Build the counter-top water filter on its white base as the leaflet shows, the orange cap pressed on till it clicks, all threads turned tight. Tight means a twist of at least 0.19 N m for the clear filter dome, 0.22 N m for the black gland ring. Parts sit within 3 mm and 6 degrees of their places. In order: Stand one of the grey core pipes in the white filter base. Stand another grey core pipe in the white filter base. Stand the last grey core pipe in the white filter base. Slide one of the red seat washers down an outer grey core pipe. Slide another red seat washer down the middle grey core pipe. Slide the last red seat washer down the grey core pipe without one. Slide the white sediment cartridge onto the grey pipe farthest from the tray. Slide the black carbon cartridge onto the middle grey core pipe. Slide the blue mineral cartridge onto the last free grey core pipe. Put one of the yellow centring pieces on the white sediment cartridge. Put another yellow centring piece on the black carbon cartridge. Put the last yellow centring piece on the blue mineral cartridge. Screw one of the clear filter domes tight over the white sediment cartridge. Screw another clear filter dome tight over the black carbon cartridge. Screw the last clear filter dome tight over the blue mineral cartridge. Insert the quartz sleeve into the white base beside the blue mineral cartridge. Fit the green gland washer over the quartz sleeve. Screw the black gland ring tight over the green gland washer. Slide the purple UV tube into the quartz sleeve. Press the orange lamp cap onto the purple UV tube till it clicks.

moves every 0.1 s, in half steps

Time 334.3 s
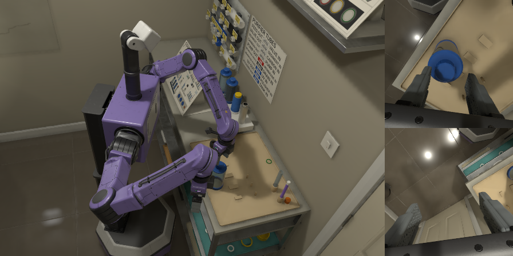C546 R517742404500600500513500599094e446726384 L549792486500600501571499571056e511697551

L497522483
hold
L500502500
hold
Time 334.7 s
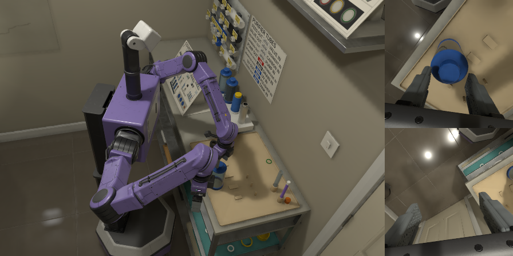C546 R518742404500600500513500599094e446726384 L549794485500600500569500573056e511699548

hold
L500514500
L502528501
L501538503
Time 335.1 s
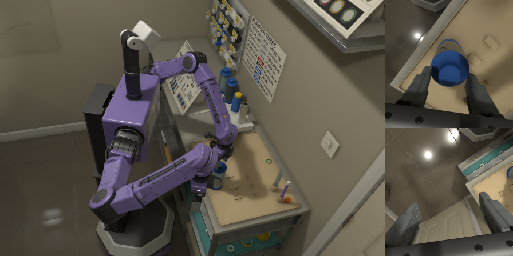C546 R517742404500600500513500599094e446726384 L549796485500600500569500572056e512700548

L502534501
L499522502
hold
hold
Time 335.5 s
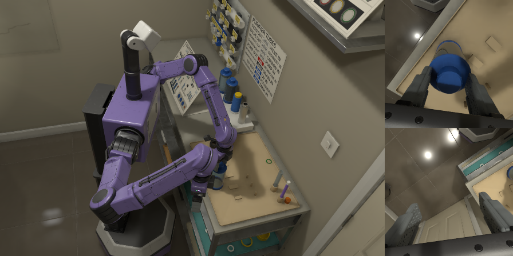C546 R517742404500600500513500599094e446726384 L549801485500600500569500572056e512701547

L500500500500500500460
L500500500500500500460
L500500500500500500460
L500500500500500500490
L500500500500500500490
L500500500500500500490
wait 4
